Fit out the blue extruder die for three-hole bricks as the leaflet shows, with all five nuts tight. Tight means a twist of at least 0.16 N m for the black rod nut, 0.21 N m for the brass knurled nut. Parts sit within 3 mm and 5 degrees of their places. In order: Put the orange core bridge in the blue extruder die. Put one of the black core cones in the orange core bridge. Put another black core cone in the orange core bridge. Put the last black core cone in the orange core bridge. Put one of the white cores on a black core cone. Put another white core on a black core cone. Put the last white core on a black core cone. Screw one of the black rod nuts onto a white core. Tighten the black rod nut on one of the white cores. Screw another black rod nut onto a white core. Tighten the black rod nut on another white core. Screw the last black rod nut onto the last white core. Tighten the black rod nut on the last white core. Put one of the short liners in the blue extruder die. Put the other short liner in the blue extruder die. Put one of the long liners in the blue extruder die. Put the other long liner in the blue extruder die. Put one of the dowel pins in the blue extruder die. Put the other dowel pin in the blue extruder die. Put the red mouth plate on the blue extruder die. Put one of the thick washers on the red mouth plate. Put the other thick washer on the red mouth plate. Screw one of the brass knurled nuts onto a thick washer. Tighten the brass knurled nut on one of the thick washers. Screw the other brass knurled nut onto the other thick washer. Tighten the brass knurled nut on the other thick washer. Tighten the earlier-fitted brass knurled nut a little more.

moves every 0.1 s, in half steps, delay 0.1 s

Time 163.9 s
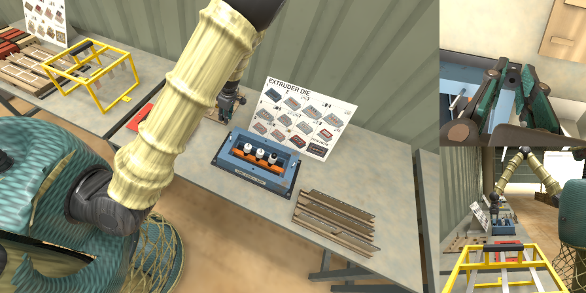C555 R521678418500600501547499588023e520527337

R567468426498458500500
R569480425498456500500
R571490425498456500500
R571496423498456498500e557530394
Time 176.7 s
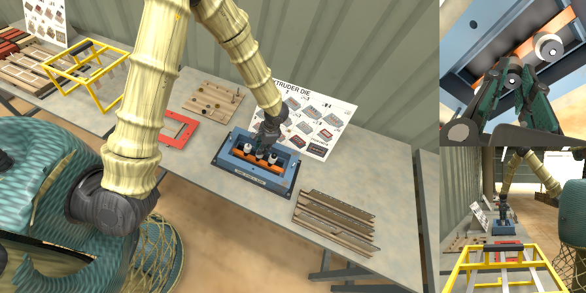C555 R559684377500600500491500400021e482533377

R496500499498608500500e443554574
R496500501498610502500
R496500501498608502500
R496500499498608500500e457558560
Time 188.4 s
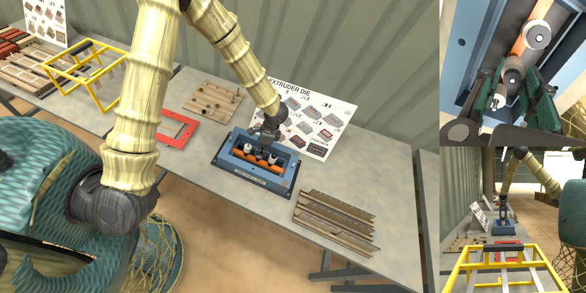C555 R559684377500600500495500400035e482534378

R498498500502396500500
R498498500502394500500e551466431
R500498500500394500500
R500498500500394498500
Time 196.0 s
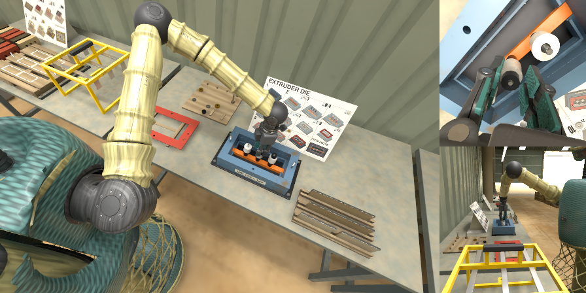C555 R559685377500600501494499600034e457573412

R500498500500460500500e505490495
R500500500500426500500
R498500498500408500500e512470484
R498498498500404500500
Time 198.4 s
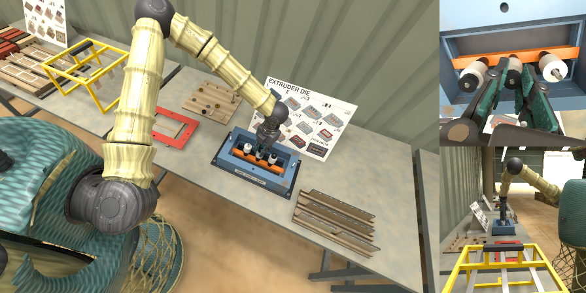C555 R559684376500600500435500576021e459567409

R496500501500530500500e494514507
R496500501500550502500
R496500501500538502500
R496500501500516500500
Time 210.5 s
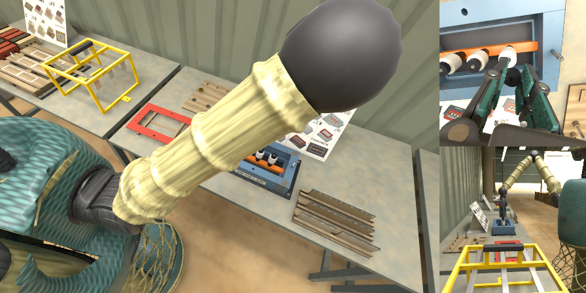C555 R543673384500600500430500572022e534529301

R512524490e514512503
R511518496500498500500e505506505
R500504500
hold
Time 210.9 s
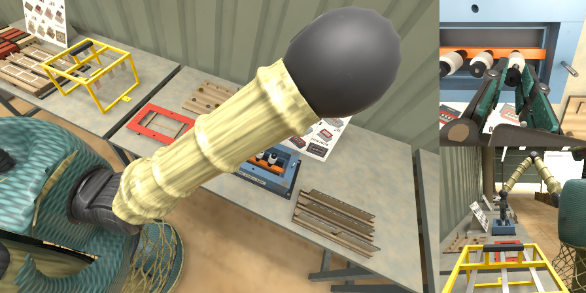C555 R546677383499600500427499568022e536531302

hold
hold
hold
R506504499
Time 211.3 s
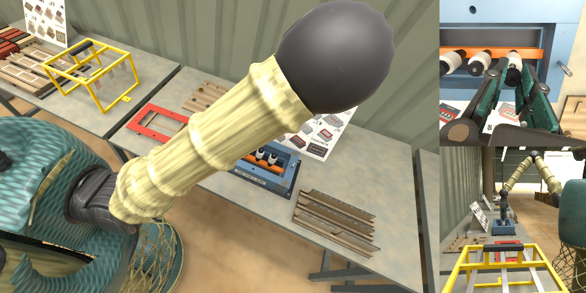C555 R544676383500600500426500568022e535530302

R504502501
hold
R496498501
hold
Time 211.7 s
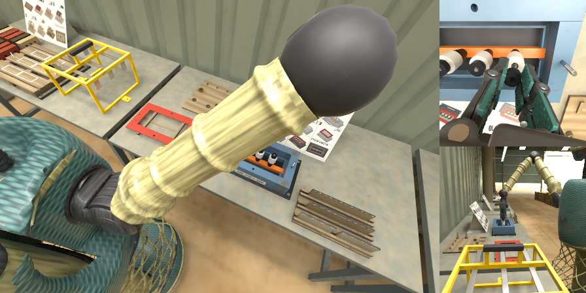C555 R545677384500600500427500568022e536531302

hold
R498508500
R496514499
R496520499
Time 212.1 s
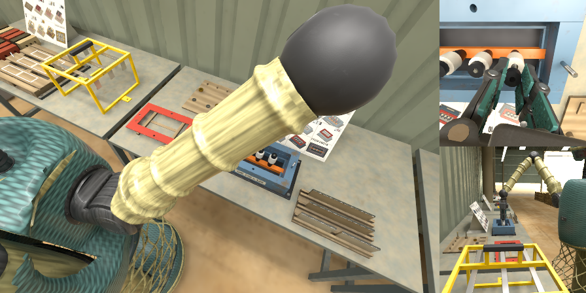C555 R545678383500600500427500568022e536531302

R498522500
R500526500
R500526500
hold
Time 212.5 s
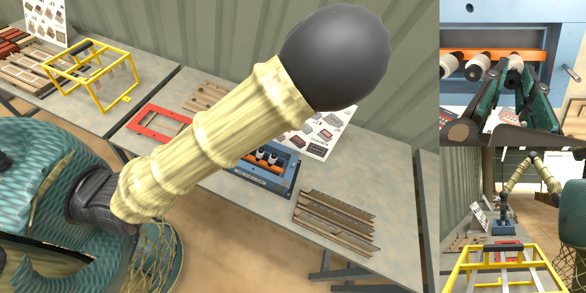C555 R545681383500600500427500568021e537532305

hold
R500502500
R500492500
R500482500
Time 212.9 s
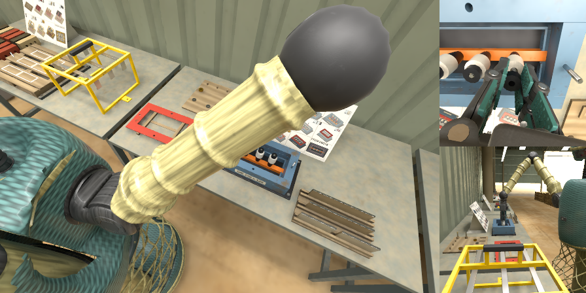C555 R545681383500600500427500568021e537532305

R498474500
R498478500
R498488500
R500496500
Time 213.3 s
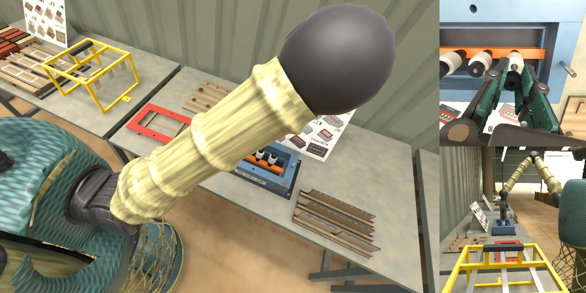C555 R545677383500600500427500568021e536531302

hold
hold
hold
hold
hold
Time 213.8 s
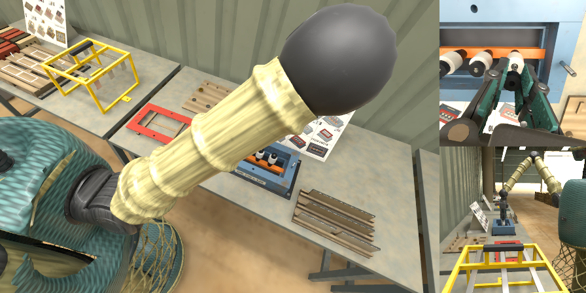C555 R545677383500600500427500568021e536531302

R496498501
R494496501
hold
hold
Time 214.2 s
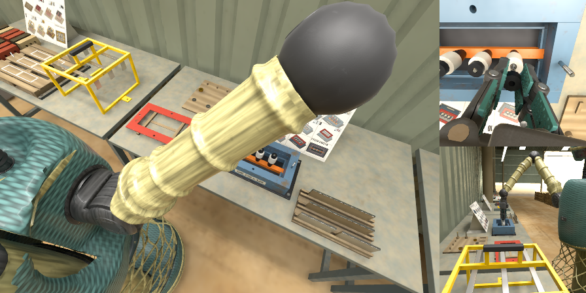C555 R545677383500600500427500568021e535530302

hold
R500508500
R498516500
R498520500
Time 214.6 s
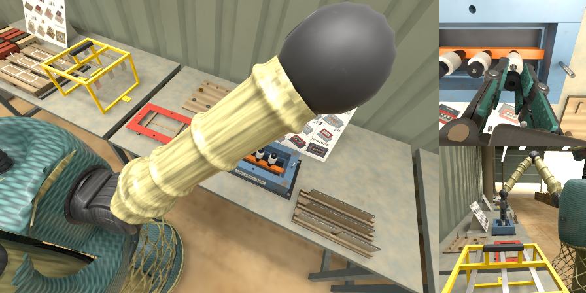C555 R545678383500600500427500568021e536531303

R500520500
R500522500
R498524500
R498520500
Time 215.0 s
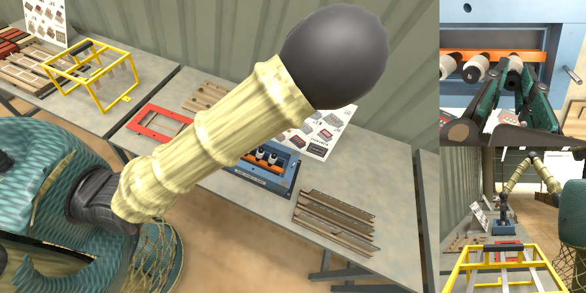C555 R545683383500600500427500568021e537533307

R498512500
R498504500
hold
hold
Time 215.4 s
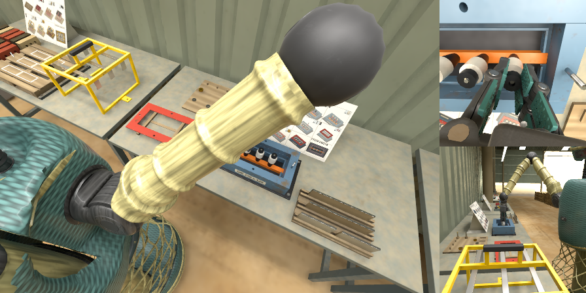C555 R545685383500600500427500568021e537533308

R498504498500546500500
R498504498500590500500
R498504500500608500500
R498504500500612500500
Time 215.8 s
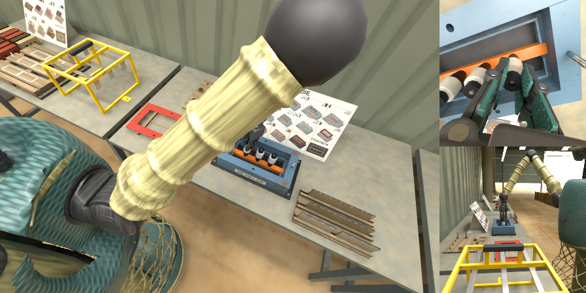C555 R545685383500600501470499595020e529528317

R498504500500612500500
R498504500498612500500
R498504500498612500500
R496504499498610500500
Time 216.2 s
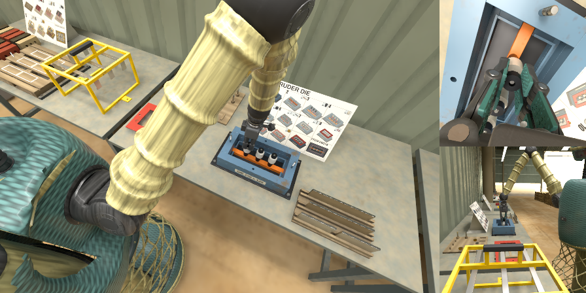C555 R545685383500600501550499587020e516522330

R496504499500612500500
R496504499500612500500
R496504499498612502500e443498568
R496504499498612502500
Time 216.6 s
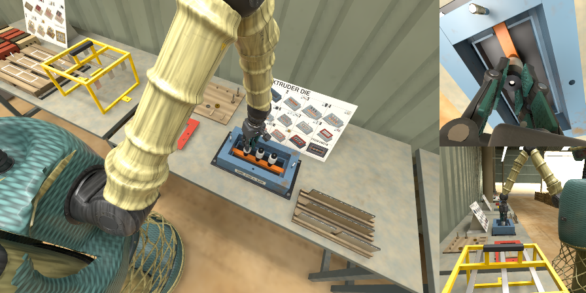C555 R545685383500600501597500523020e505521343

R496504499498612500500
R496504499498612500500
R496504499500612502500
R496504499500612502500
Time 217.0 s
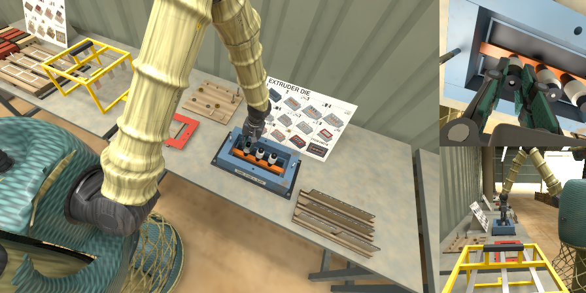C555 R545685383500600501583500444020e494521355

R496504499498610500500e440520573
R496504501498610500500
R494504501498612502500e435532576
R494504499500610502500
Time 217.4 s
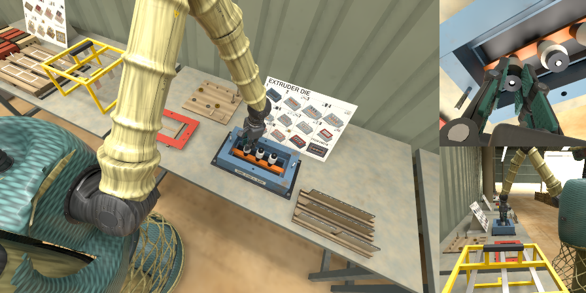C555 R545685383500600500515500401020e481526369

R494506499500612500500
R494506499498612500500e432550578
R496506501498612502500
R496506501498612502500
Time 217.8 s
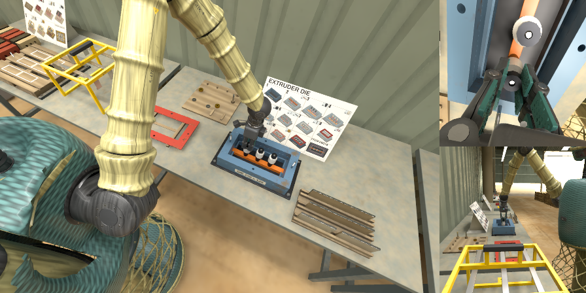C555 R545685383500600500438500422020e468534383

R494506501498610502500e441562567
R494506501500610500500
R494506501498612500500e452560555
R494506501498612502500e456560552
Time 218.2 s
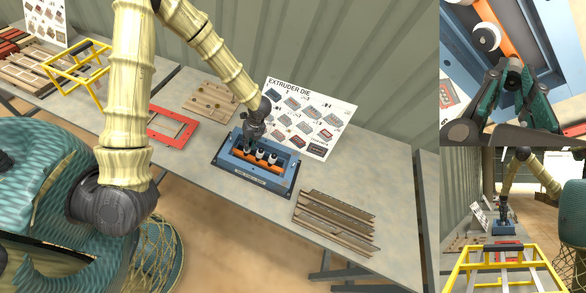C555 R545685383500600500400500492020e457546395

R494506501500612502500
R494506501500610502500e467556540
R494506501500610502500
R494506501498612502500
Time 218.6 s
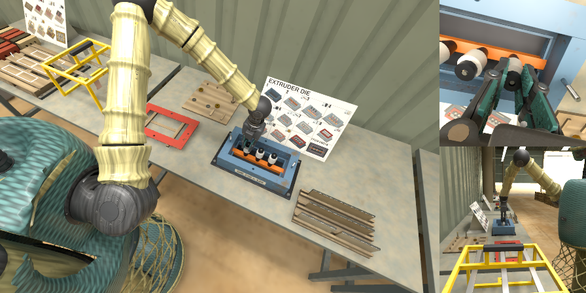C555 R545685383500600501426500567020e449557403

R494506501498608502500e475548530
R494506501500602502513
R494506501500568502500
R496504501500528500500
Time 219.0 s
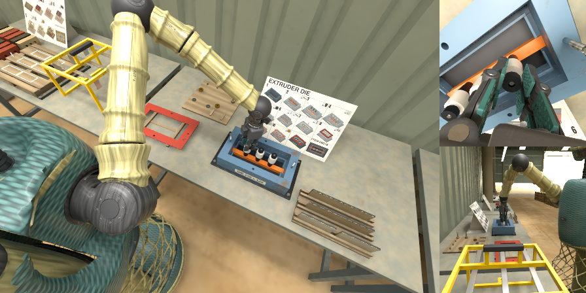C555 R545685383500600501485499599033e445564407

R498504500e495510505
R498504500500496502500
R498504502500460502500
R498502502500420500500e518472483
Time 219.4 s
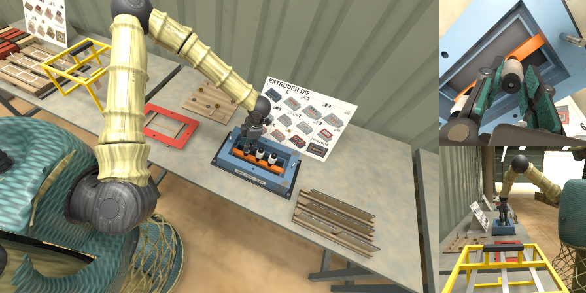C555 R545685383500600500476500597034e445564407

R498502500502400500500
R500504500502396500500e525462477
R502504502502394500500
R500504502500394500500
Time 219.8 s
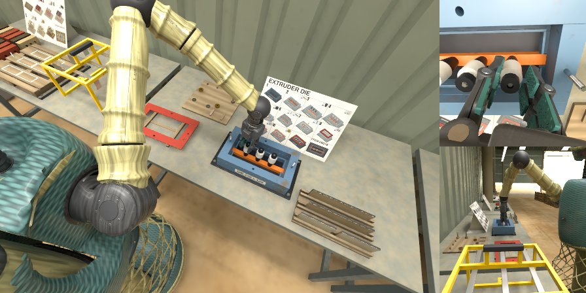C555 R545685383500600500416500554034e450555402

R500504502500394502500e533456468
R500504502502394502500
R499504504502396502500e541454462
R500504502502396500500
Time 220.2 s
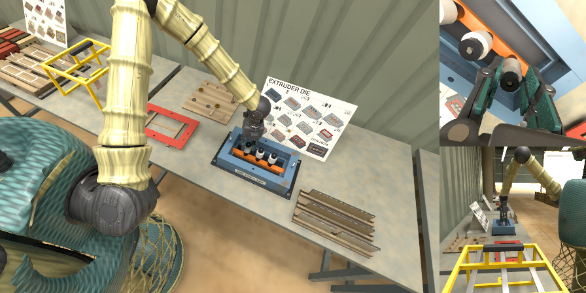C555 R545685383500600500402500480034e457545394

R500502502500394500500
R498502502500394502500e549454451
R500502500500394502500
R500502500500394500500
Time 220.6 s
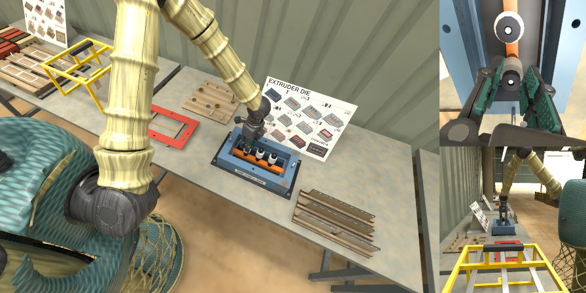C555 R545685383500600499437500423034e464538387

R498502500500396500500e558458439
R498500500500396502500
R498500500500396502500
R500500500502396500500e560472439
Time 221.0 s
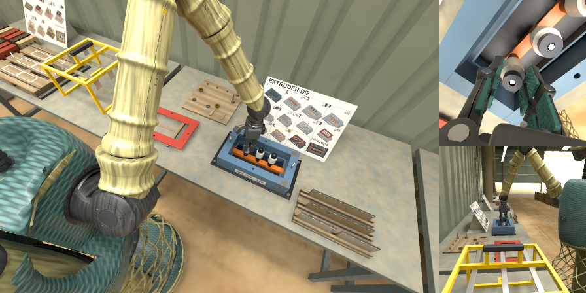C555 R545685383500600499520499402034e480527370

R500498500502398500500
R498498500500396500500
R500500502500396500500
R500502500500398500500
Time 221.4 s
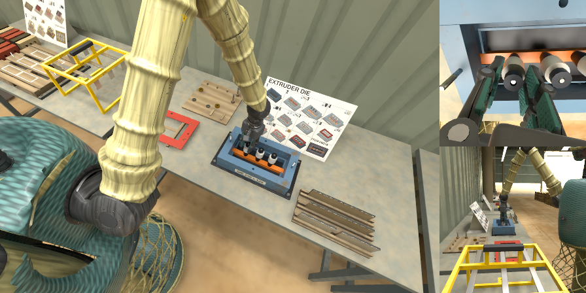C555 R545685383500600500583500444034e492522358

R500500500500398500500
R500500500500398500500
R500500502500396500500
R500502500500396500500
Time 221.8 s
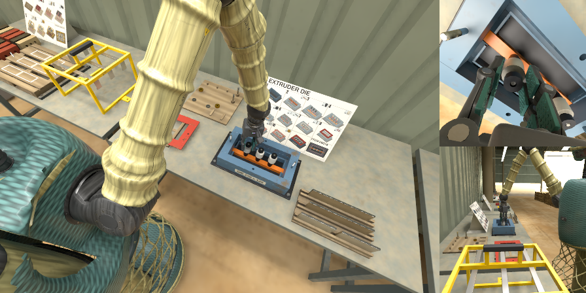C555 R545685383500600500600500508034e500521349

R500500500500398500500
R500498498500404500500e545504450
R498498500500436500500
R498500500500476500500
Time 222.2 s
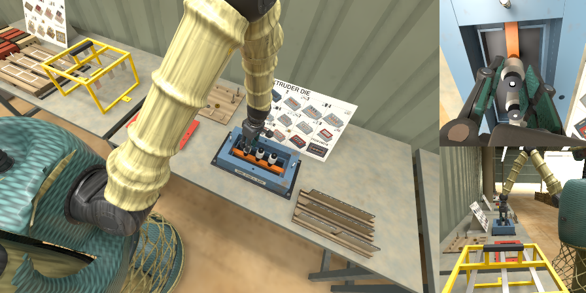C555 R545685383500600500567500575034e512522336

hold
R498500500500502500466
hold
hold
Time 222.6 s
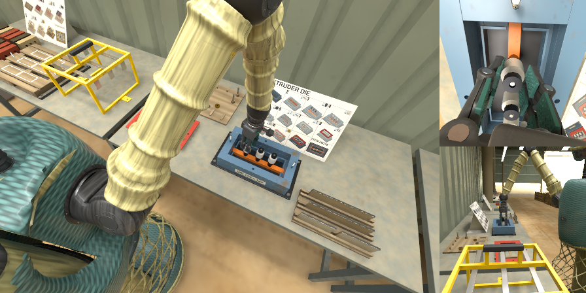C555 R545685383500600500566499576022e512521336

hold
hold
hold
R498502500500542500500
R498504500500586500500
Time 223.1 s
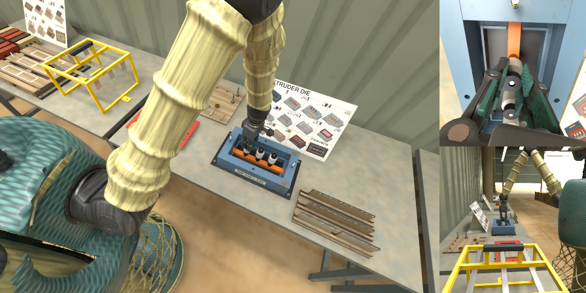C555 R545685383500600500568500573021e511521337

R498504500500604500500
R496504499500606500500e446500560
R496504499500606500500
R496504499498606500500
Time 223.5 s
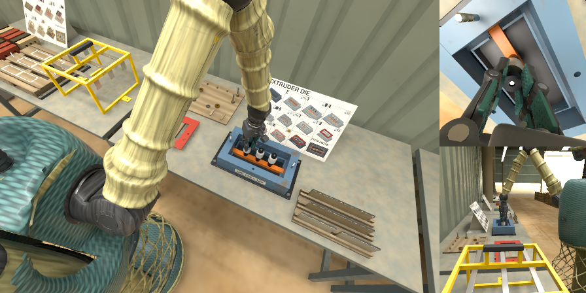C555 R545685383500600501600500507021e500521348

R496504499498604502500
R496504499500604502500
R496504499500606500500
R496504499498606500500e441520567
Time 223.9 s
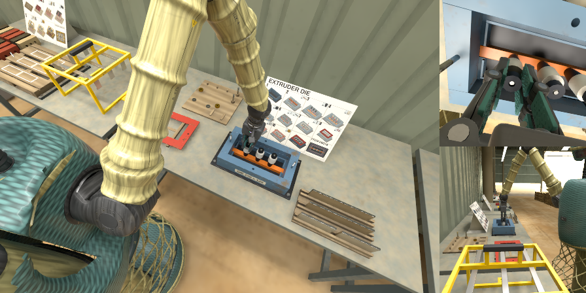C555 R545685383500600500582500443021e493522357

R496504501498606502500
R496504501498606502500e436532572
R494504499500606500500
R494504499500606500500
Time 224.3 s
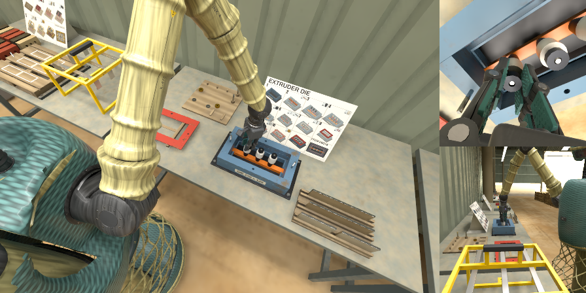C555 R545685383500600500519500402021e480526370

R494504501498604500500e437546575
R496504501498604502500
R494504501498606502500e438558571
R494504499498606500500
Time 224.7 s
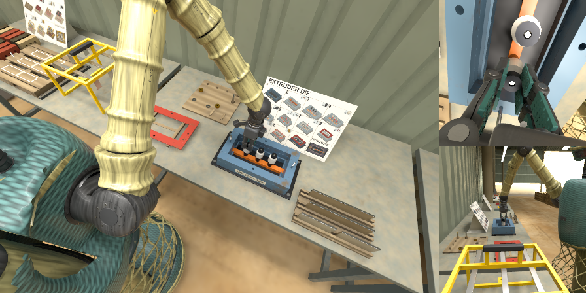C555 R545685383500600500445500416021e468534383

R494504501498606502500
R494504501498606502500e456556554
R494506501498606502500
R494506501500606502500e462556545
